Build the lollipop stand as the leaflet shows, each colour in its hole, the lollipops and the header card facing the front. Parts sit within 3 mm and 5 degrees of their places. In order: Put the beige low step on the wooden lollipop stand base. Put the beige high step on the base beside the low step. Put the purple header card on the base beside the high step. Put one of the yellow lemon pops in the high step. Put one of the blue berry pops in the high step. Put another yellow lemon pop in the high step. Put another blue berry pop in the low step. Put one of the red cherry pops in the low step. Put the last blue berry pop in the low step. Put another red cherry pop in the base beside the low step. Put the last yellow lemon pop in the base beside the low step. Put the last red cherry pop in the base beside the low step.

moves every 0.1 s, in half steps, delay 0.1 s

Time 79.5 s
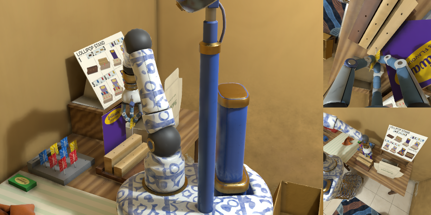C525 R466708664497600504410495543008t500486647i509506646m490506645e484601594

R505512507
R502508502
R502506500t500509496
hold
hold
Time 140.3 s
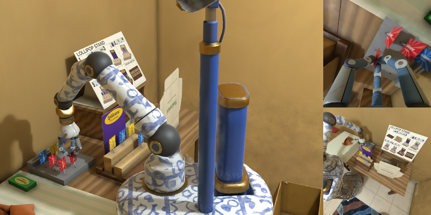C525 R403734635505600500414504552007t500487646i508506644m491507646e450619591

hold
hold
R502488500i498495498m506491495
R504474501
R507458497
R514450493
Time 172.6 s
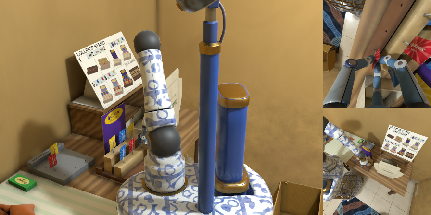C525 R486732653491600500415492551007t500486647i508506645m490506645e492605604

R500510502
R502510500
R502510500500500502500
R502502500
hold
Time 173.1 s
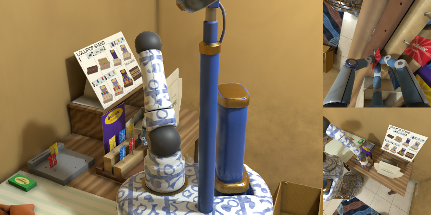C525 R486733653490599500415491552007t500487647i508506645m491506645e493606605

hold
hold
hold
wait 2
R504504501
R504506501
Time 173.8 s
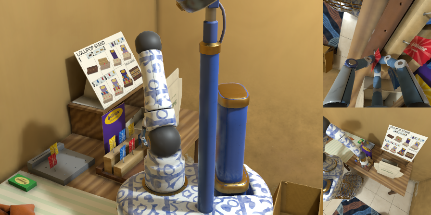C525 R486733653490599500415491552007t500486647i508506645m490506645e493606605

R502508500
R502502500
hold
hold
hold
hold
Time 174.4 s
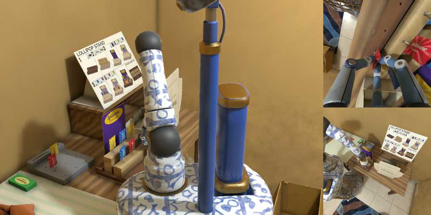C525 R486733653490599500415491552007t500486647i508506645m490506645e493606605

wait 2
R502502498502498498500
R501502496504498499500
R499502496505500497500
R500504498505502497500t500509496i499496499m501496499
Rt500503499i500498500m500498500
Rt500499500i501500500m499500500
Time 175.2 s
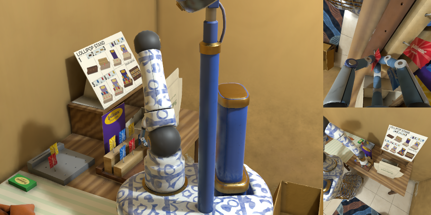C525 R485733652492600503414492551008t500486647i508507645m491507645e492605603

Rt500498500m499500500
Rt500498500i502500500m498501500
Rt500498500i503501500m497501500
Rt500495499i507503500m494503500
Ri507503501m493503501
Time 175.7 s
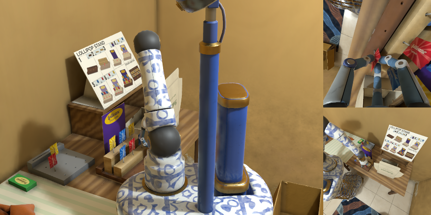C525 R485733652492600503415491551013t500483647i510508645m488508645e492605603

Rt500497500i506502501m495502501
Ri504501501m497501501
hold
hold
R502488498
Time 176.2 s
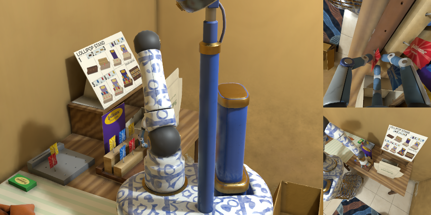C525 R485733652492600503415491551024t500479647i517510646m483510646e492605603

R502472498
R499458496m499500500
R492450490i501500500
R474448468
R454452446500500498500
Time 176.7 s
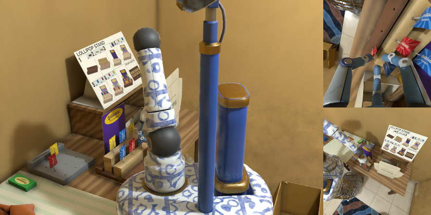C525 R482722649492600504415491551025t500479647i518510646m482510646e491599592

R439460430499500496500
R428466424
R422472423498500498500
R418478422498500498500
R410484429496500497500
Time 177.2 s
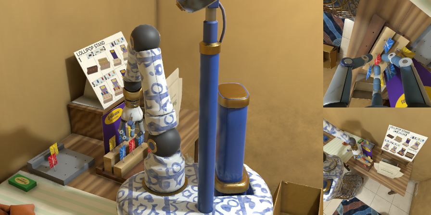C525 R462712629496600504414494551025t500479647i518510646m482510646e492592573

R407488438496500497500
R399496457498500498500
R391500476498502498500
R389508502496502497500
R393516525498500498500
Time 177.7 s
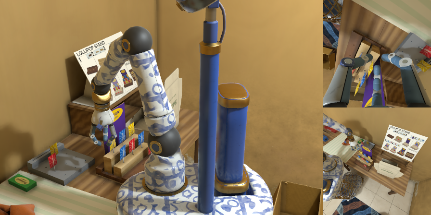C525 R434711620500600503415498552026t500479647i518510646m482510646e481595573

R397520544498500498500
R401522555
R404524562500500498500
R406524562500500498500
R404524560
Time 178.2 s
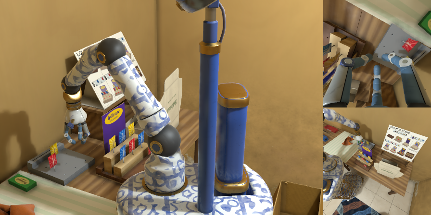C525 R407716634504600502415502552026t500479647i518510646m482510646e459609584

R406524560500502500500
R411524555
R419524547500500500500
R436520534
R454518523
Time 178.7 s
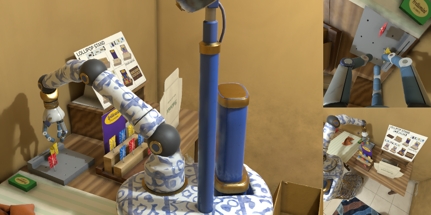C525 R384721646506600501415504553025t500479647i518510646m482510646e443631595

R474516515
R488514508
R499512504500500500500
R504508501
R506506499
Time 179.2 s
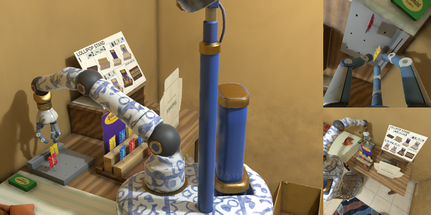C525 R379724649506600501415504553025t500479647i518510646m482510646e440638597

hold
hold
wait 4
R504500499
hold
hold
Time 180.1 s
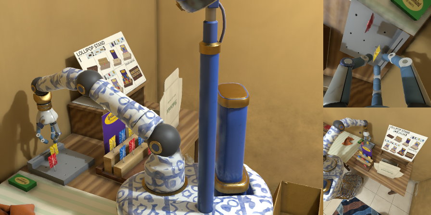C525 R379724649506600501415504553025t500479647i518510646m482510646e440638597

hold
R508508500
R508520502502500502500
R507536504502498502500
R506542501
R504538501
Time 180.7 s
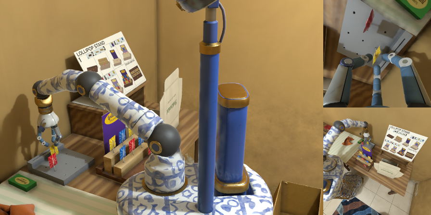C525 R379730649505600502415503552025t500479647i518510646m482510646e439640598

R506528499
hold
R507504497
hold
Rt500506499i496498500m504498500
hold
